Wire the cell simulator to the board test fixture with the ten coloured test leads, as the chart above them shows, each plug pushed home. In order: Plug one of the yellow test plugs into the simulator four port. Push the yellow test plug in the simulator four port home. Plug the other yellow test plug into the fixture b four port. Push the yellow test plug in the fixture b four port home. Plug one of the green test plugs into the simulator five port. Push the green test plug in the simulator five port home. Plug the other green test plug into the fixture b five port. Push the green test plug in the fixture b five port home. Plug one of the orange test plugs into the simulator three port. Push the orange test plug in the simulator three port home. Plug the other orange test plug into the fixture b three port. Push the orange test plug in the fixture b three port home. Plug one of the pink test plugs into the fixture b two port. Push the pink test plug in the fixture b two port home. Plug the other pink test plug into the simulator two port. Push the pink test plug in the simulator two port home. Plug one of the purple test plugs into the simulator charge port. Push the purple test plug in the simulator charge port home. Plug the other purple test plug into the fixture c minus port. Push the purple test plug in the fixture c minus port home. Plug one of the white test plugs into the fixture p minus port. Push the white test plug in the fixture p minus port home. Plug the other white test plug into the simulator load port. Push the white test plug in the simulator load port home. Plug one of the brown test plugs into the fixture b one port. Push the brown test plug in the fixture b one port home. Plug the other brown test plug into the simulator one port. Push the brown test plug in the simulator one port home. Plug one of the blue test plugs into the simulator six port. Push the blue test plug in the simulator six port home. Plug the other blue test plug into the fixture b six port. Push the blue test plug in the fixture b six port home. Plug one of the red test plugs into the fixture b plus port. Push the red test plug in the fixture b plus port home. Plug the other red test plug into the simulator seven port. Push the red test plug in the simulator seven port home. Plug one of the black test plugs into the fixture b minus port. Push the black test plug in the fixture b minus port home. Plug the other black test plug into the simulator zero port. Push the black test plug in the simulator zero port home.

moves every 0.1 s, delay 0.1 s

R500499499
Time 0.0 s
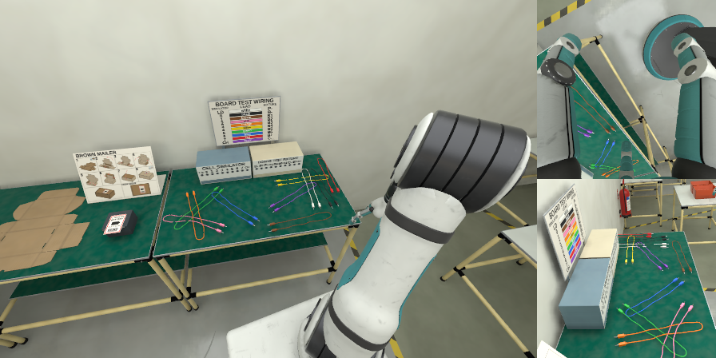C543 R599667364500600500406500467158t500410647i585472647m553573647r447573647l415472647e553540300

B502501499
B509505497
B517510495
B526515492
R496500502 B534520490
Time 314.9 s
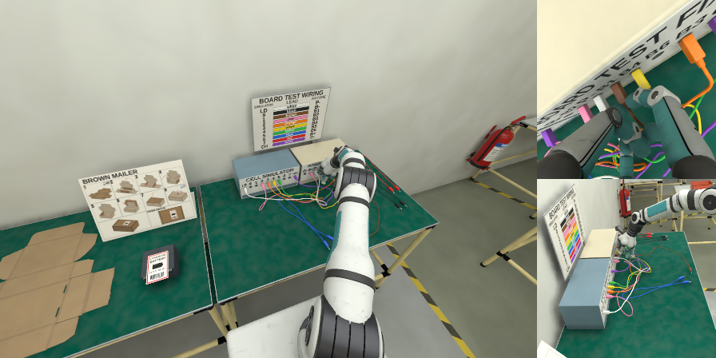C543 R575700475483587547529550419039t500528600i510497642m516522609r484522608l490499642e559605355

Ri489501493l509499495
hold
Ri506498500l494498500
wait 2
Ri506498500l494498500
Ri505498502l495498502
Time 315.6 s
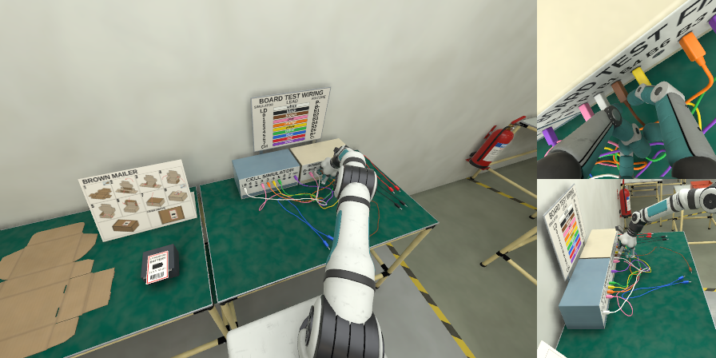C543 R575699475483586547529550419039t500528600i515496642m516522609r484522608l485497642e559605355

Ri503499502l496497503
Rl497497503
Ri501500502l497496503
Ri500500502l497496503
Rl496496503
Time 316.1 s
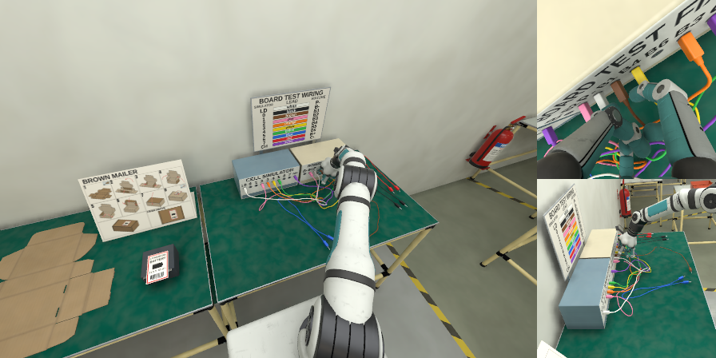C543 R575699475483586547529550419039t500528600i518494644m516522609r484522608l483494644e559605356

Ri500500502l495498503
Ri501499501l494501503
Ri503499501l493504502
R499499498i504499499l493507502
R500497495i506499499l493508501
R502493491i506500499l493508500
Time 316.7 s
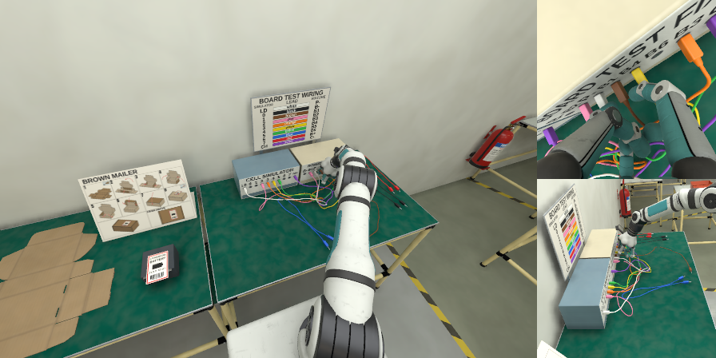C543 R575699475483586547529550419039t500528600i519494644m516522609r484522608l481495645e559604355

R504483485i501500500l495505499
R506474480i497501501l503497500
R505476482i494501500l506494501
R503484488i495501501l506494501
R501492495i497500501l504497501
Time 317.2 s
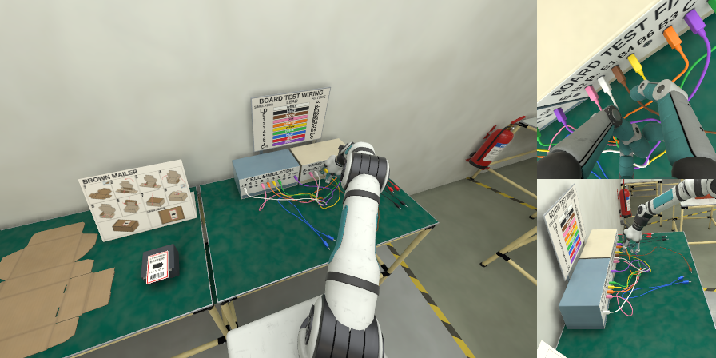C543 R578689467483586548529550419039t500528600i518494645m516522609r484522608l480496646e560590351

Ri499500502
Ri500500501
hold
B500501500
B500509501
B499523501
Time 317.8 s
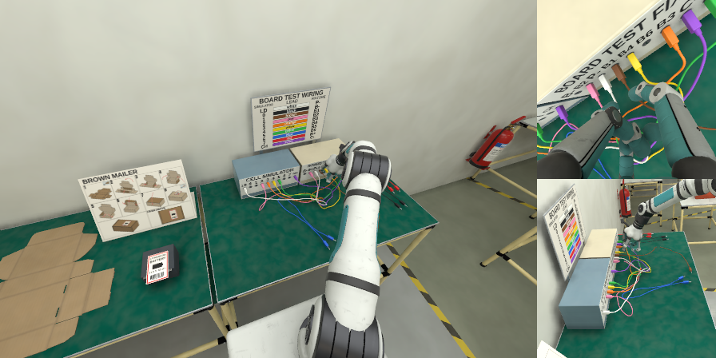C543 R578689467483586547529550419039t500528600i517494646m516522609r484522608l482495647e560589350

B499532502
B499531502
B499518501
R505501500500501500500
hold
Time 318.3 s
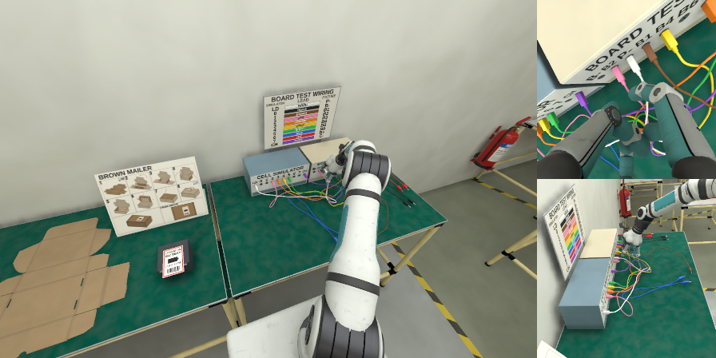C543 R579688467484587547529550419039t500528600i517494646m516522609r484522608l482495647e562589351

hold
hold
hold
hold
hold
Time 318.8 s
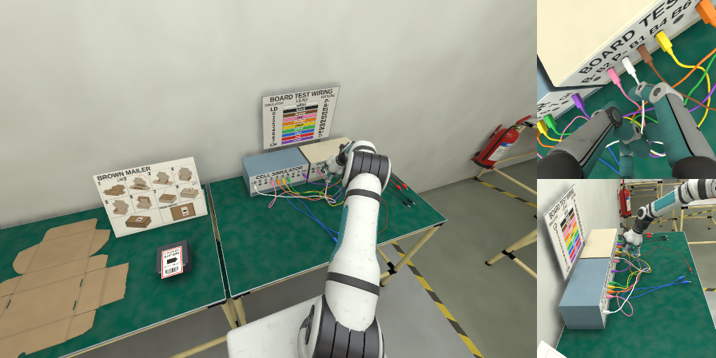C543 R578689467483587547529550418039t500528600i517494646m516522609r484522608l482495647e560589350

hold
hold
R500499498
R503501494499497499500
R508503488498492497500
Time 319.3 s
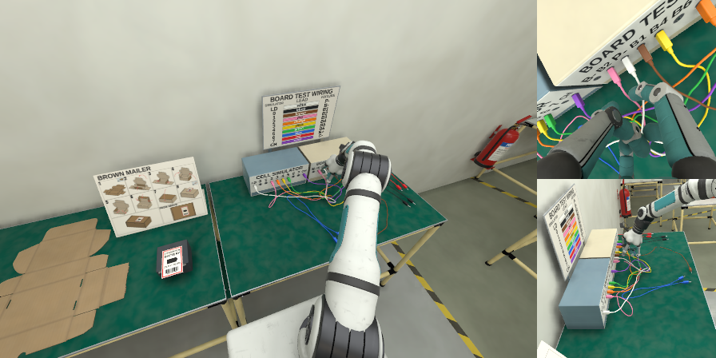C543 R578689467483587547529550418039t500528600i517494646m516522609r484522608l482495647e560589350

R516508475496484494500
R524512463494476492500
R530514454493470493500
R531514448493467494500
R530513444493466495500
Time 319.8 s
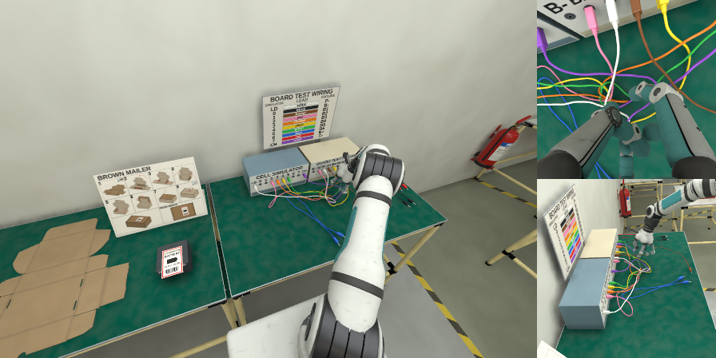C543 R591696446477593528570536438039t500528600i517494646m516522609r484522608l482495647e568589347

R528510443494466497500
R526508442494466500500
R525506441495466502500
R523504440496466505500
R521501440497466507500
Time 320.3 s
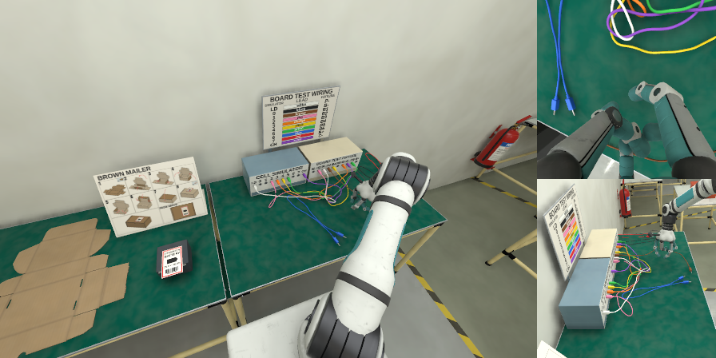C543 R606701414466594502594534490039t500528600i517494646m516522609r484522608l482495647e579588340

R519499440497467509500
R516499443498470511500
R511503453499476510500
R505508464500482508500
R499514478500490505500
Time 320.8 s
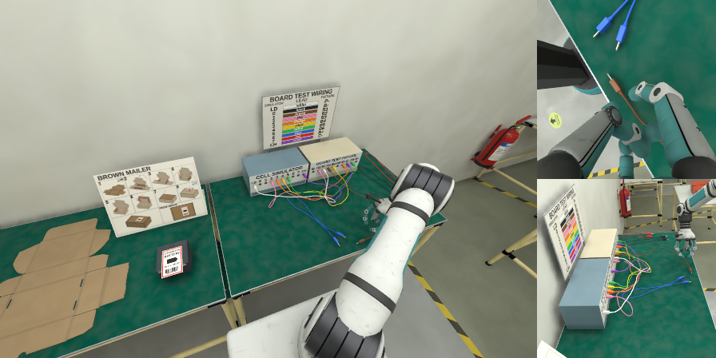C543 R613702388456588482582548532039t500528600i517494646m516522609r484522608l482495647e586589336

R496517489499496502500
R496513496
R497507498
hold
R499500499
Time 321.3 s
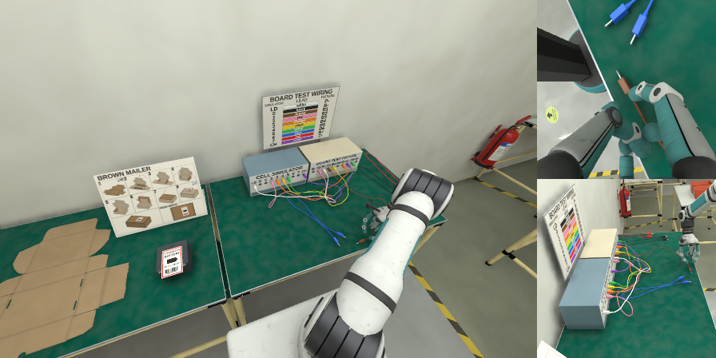C543 R612709384454586479578551537039t500528600i517494646m516522609r484522608l482495647e588592336

hold
hold
R498500498
R496503497
R493508496500501500500
R491512495
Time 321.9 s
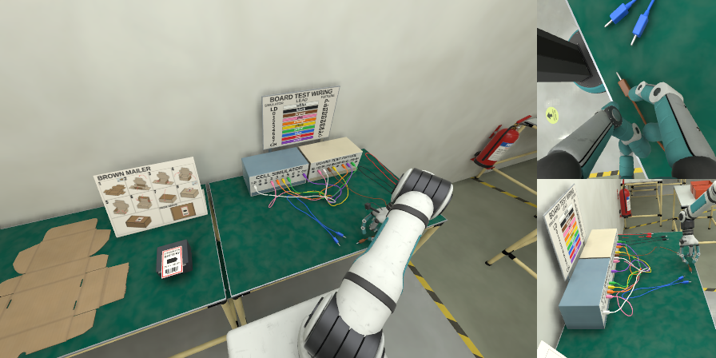C543 R610711383454586479579550536039t500528600i517494646m516522609r484522608l482495647e588593336

R492514495
R496514497
R499510499
R499505499
hold
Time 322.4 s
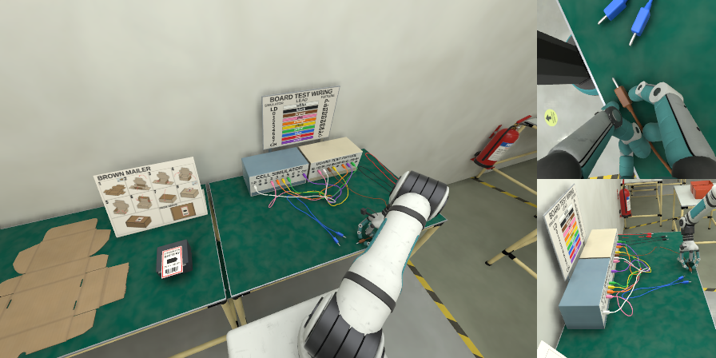C543 R608718382454586479579551536039t500528600i517494646m516522609r484522608l482495647e588596337

hold
hold
R500499499
Ri494502500l506501500
Ri487504493l513504493
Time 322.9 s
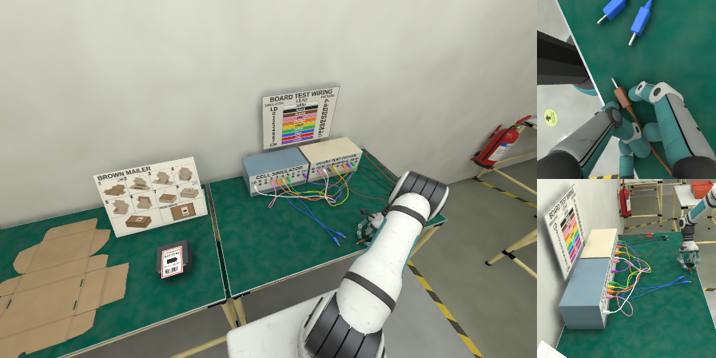C543 R608718382454586479579551536039t500528600i517495647m516522609r484522608l483495647e588596337

Ri487504493l513504493
Ri487504492l513504492
Ri487502492l513502492
Rl513501492
hold
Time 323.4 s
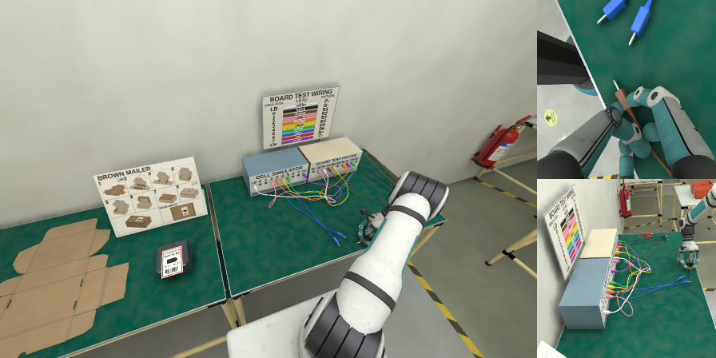C543 R608718382454586479579551536039t500528600i511498644m516522609r484522608l488498644e588596337

hold
hold
Ri487500492
hold
hold
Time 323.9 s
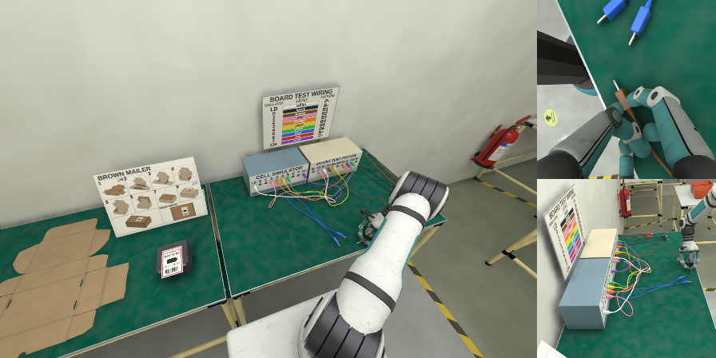C543 R608718382454586479579551536039t500528600i511498644m516522609r484522608l488498644e588596337

R500496499
R499491499501501499500
R498478499501501498500
R496465500501501497500
R488457504502505494500
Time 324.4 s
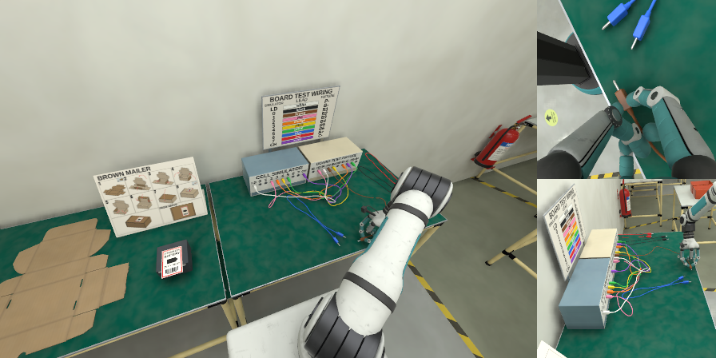C543 R608709382456588481580548535039t500528600i511498644m516522609r484522608l488498644e585587335

R477457508504510491500
R463467513504516488500
R452479518503521487500
R445489522502524487500
R444495523501525488500
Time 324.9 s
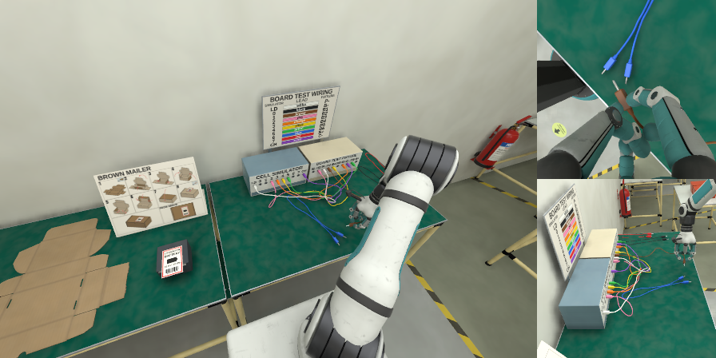C543 R587695392474596497596527509039t500528600i511498644m516522609r484522608l488498644e567563330

R444498523500525491500
R444498523500525495500
R445499523500526498500
R445499523500526500500
R445499523501525501500
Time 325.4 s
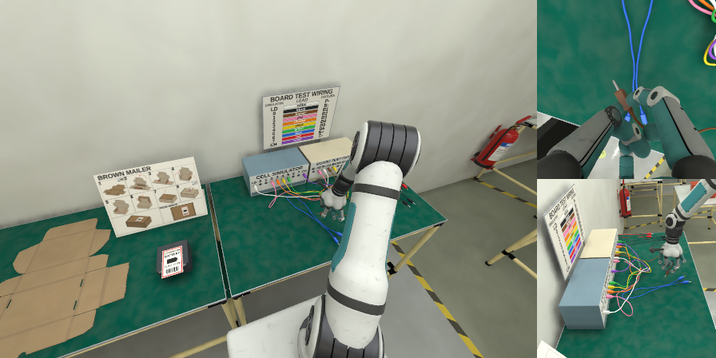C543 R557694405484599506591517462039t500528600i511498644m516522609r484522608l488498644e550559333

R445499523502525502500
R445499523504526505500
R445499523506526507500
R445500523509525508500
R446501523510525508500
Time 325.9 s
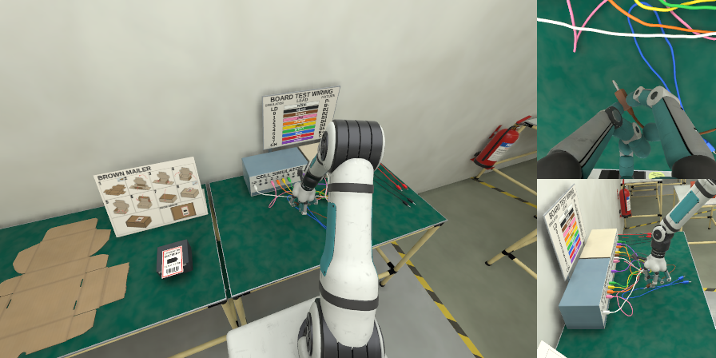C543 R530694417482596520565526429039t500528600i511498644m516522609r484522608l488498644e539559335

R448502525511524508500
R452503528512521507500
R462505529510515505500
R474506529508509503500
R485505526505504502500
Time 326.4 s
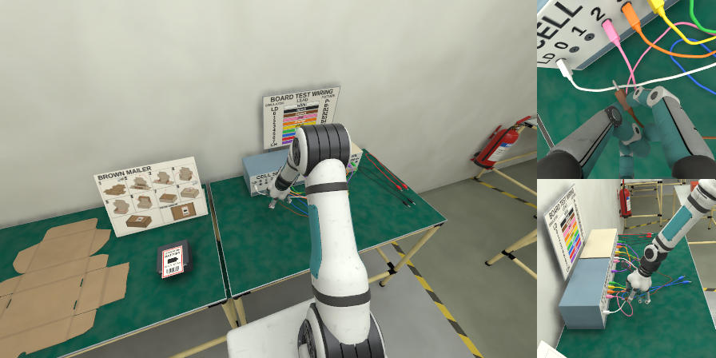C543 R505697432483589543533546418039t500528600i511498644m516522609r484522608l488498644e526563338

R492504521503501501500
R497502513
R499501506
hold
hold
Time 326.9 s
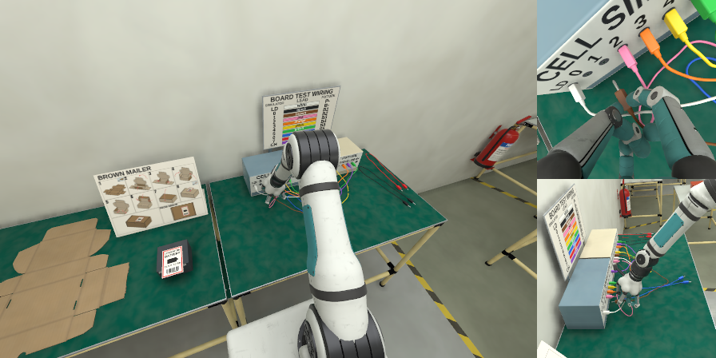C543 R501699440483587547530550419039t500528600i511498644m516522609r484522608l488498644e523569343

hold
hold
hold
R503499499
hold
hold
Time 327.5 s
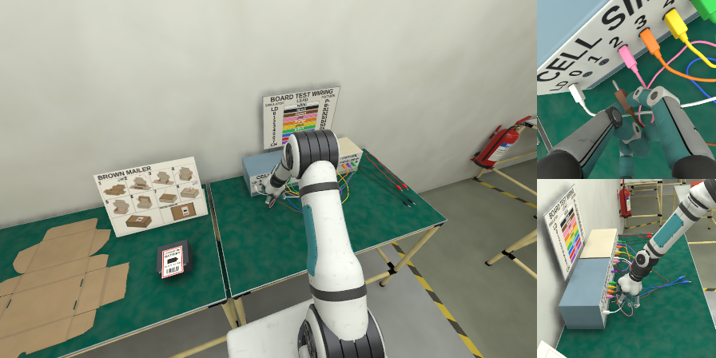C543 R501699440483587547530550419039t500528600i511498644m516522609r484522608l488498644e523569343

hold
R500500500501501501500
R500500501
R498500504501501500500
R497500508502501500500
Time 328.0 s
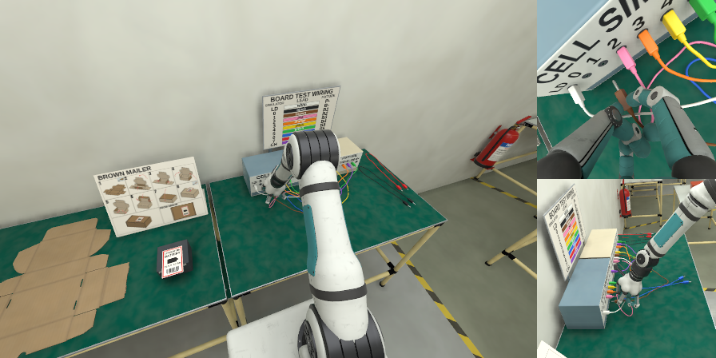C543 R501699441483586548529551419039t500528600i511498644m516522609r484522608l488498644e523570343

R496500511
R496498513
R496498512
R497499510
R498499506
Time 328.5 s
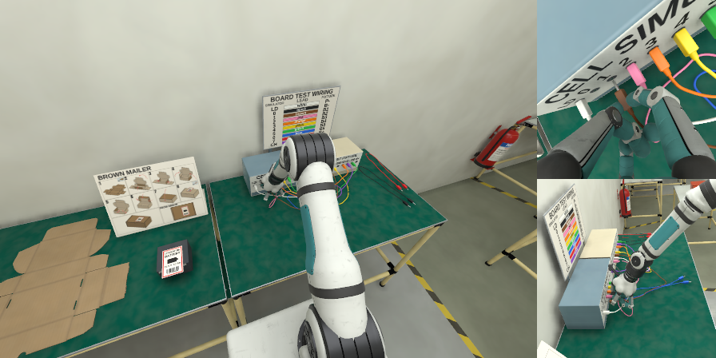C543 R499699448483586549529552419039t500528600i511498644m516522609r484522608l488498644e522574346

R499499503
hold
hold
hold
R500499502
R499498503
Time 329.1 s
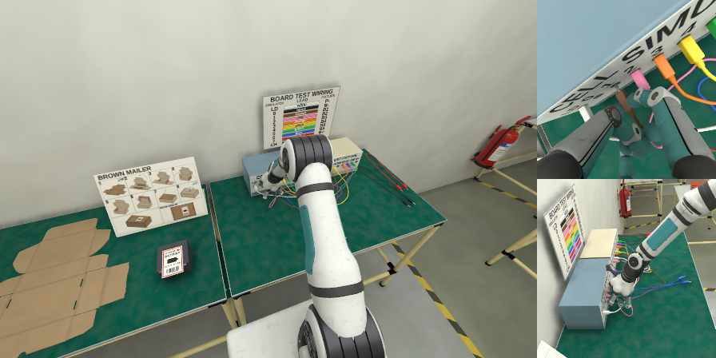C543 R498699449483585549529552419039t500528600i511499643m516522609r484522608l488500643e521575346

R499498504
R499498505
R499500504
R500501502
R500499500
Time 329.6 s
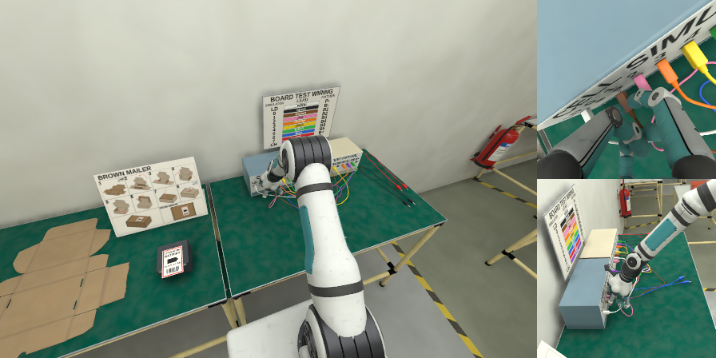C543 R498699451483586549529552419039t500528600i511501643m516522609r484522608l488501643e521576347

R501498499
hold
R501499499
hold
hold
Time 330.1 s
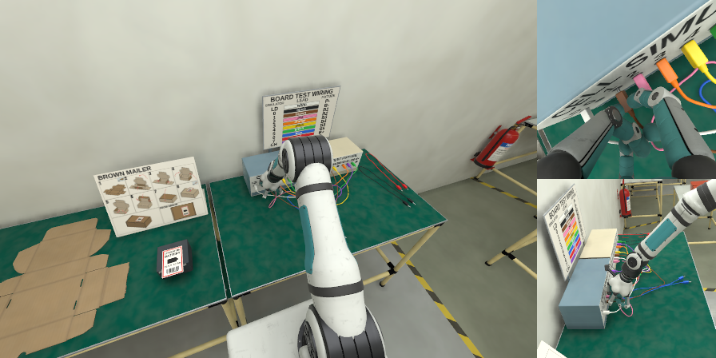C543 R498699450483585549529552419039t500528600i511500643m516522609r484522608l488500643e521575347

Ri506498500l494498500
hold
Ri506498500l494498500
Ri506498500l494498500
Ri506498500l494498500
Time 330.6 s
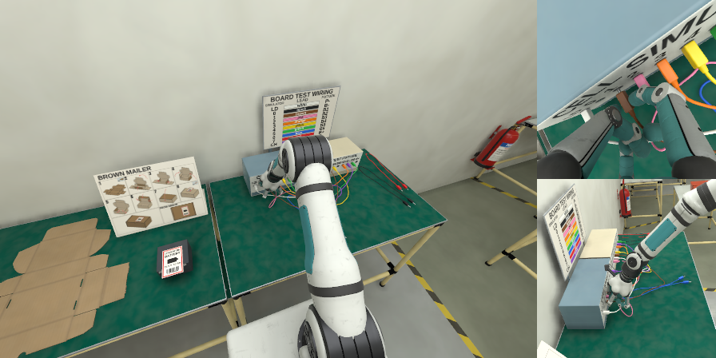C543 R498699450483585549529552420039t500528600i515498642m516522609r484522608l483498643e521575346

Ri506499499l496499499
Ri507500499
Ri507500500
Ri509500502
Ri509500504
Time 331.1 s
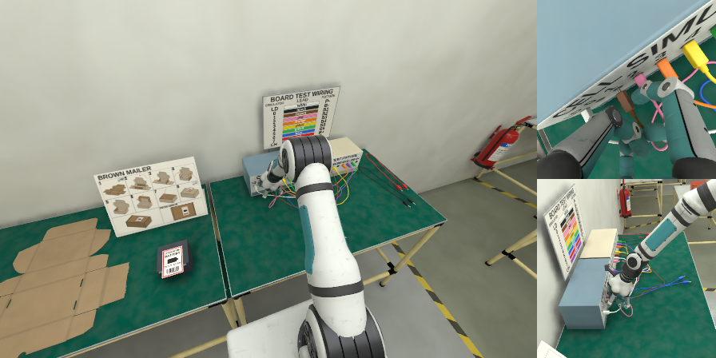C543 R498699450483585549529552420039t500528600i520496639m516522609r484522608l478497642e521575347

Ri506501504
Ri502502503
R502500499i499503502
R503501496499500501500i498502502
R504502492498500500500
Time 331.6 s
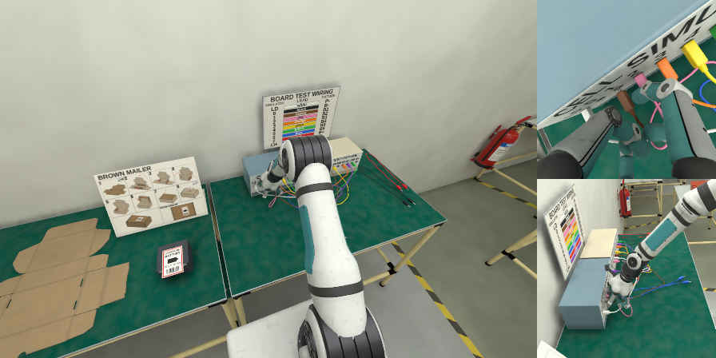C543 R498699450483586549529552419039t500528600i519497641m516522609r484522608l478497642e522575346

R504502490i501501502
R504502491499501500500i505500502
R503500494i503498502l502499501
Ri500497502l505499501
Ri497498502l505499501
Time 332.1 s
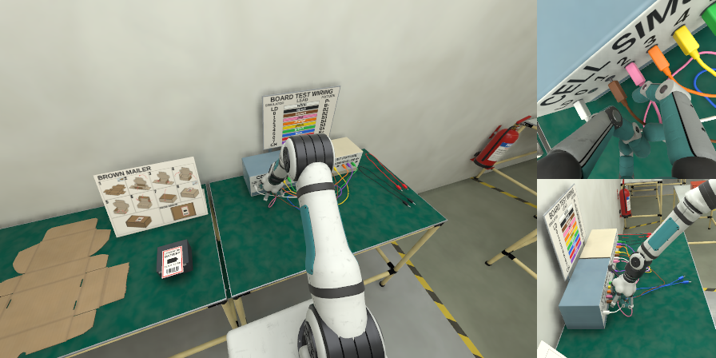C543 R499700446484586548528550418039t500528600i521497644m516522609r484522608l479496643e522573345

Rl504499501
Ri493500500l507500500
Ri489502495l509502497
Ri488503494l510503496
Ri489504494l510503495
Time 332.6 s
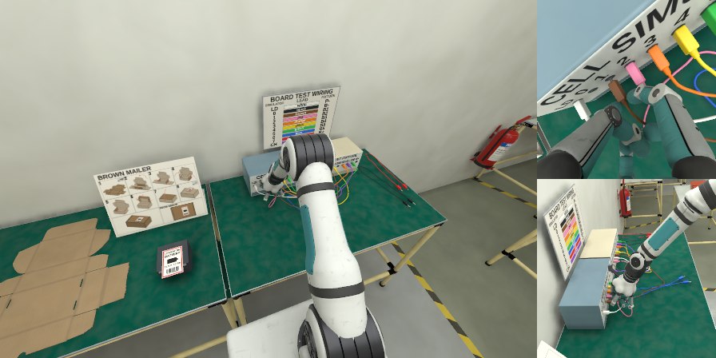C543 R499700446484586548528550418039t500528600i512496643m516522609r484522608l489496642e522573345

Ri490503495l509503495
Ri489503494l510502494
hold
Ri490502493
hold
hold
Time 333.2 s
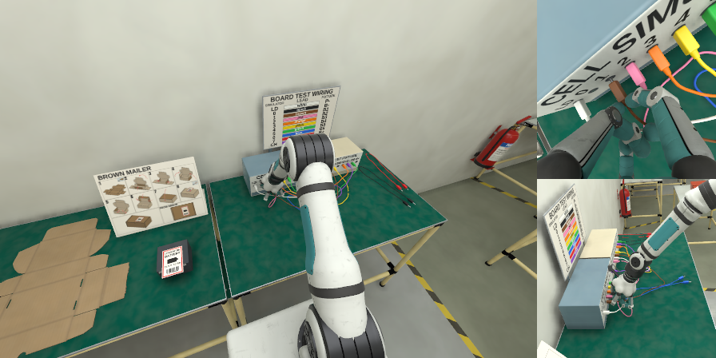C543 R499700446484586548528550418039t500528600i510498643m516522609r484522608l490498642e522573345

R500499501
R499498504
R498498507
R498498510500500500500
R497497510
R497497510i490496495l510495495
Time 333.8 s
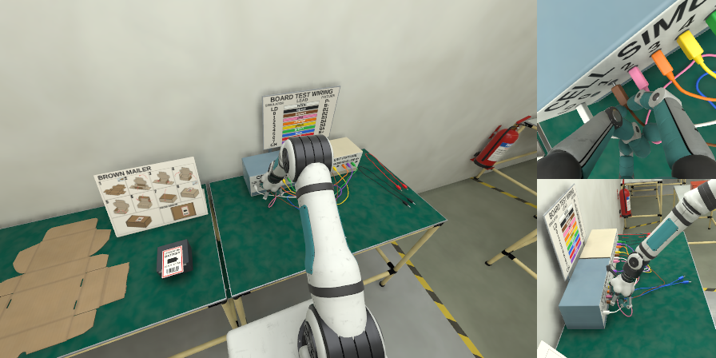C543 R498700449484587547528549418039t500528600i510504641m516522609r484522608l490504641e521575347

R498497509l509493496
R498496509i490493496l509492497
R498495509
R498496508
Ri491493496
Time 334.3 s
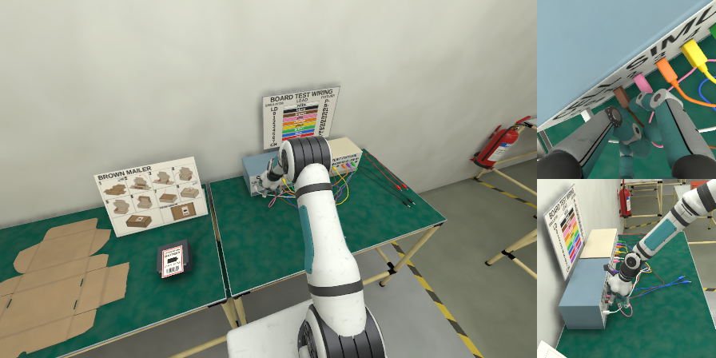C543 R497699451484587546528549418039t500528600i510505640m516522609r484522608l489505640e521576348

R499498506
R499500507
R499501506
R500500502
R502500497
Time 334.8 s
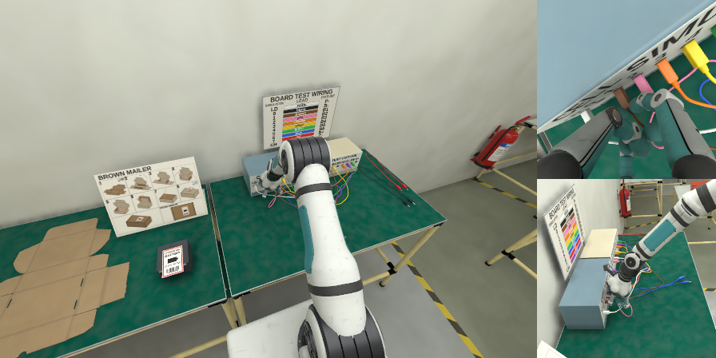C543 R497699451484587547528549418039t500528600i510505640m516522609r484522608l489505640e521576348

R503499495
R503498494
hold
R502498498
hold
